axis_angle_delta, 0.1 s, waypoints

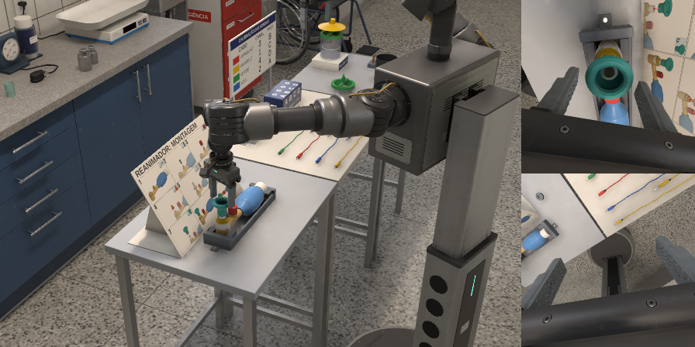R 586 -102 530, 0 0 -100, 0 -100 0, 110. L 432 469 154, 1 0 -100, 100 2 1, 69. Camera -876 1585 1265, 61 -60 -51, -70 -72 0

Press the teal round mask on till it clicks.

right position: 0.0 0.0 0.0
left position: -4.6 -1.6 5.1; rotation: -0.20 0.74 0.64 0.7
